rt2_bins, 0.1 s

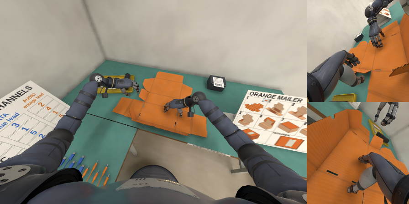R 515 -99 24, 0 2 -100, 30 95 2, 96, tips 16 -8 123, 21 104 125, 4 103 127, -12 107 122, -28 104 102. L 583 178 135, 19 -30 -94, -34 88 -35, 43, tips 15 -18 124, 21 -76 125, 4 -76 126, -12 -76 122, -28 -78 109. Base. Head 5 52. Camera 126 6 631, 62 5 -78, 8 -100 0

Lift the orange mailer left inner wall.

0 129 128 129 128 128 128 0 128 128 128 128 128 128 128 128 128 128 128 128 128 128 128 119 140 128 119 128 138 137 128 129 128 128 128 128 128 128 128 128 128 128 128 128 128 128 128 128 128 128
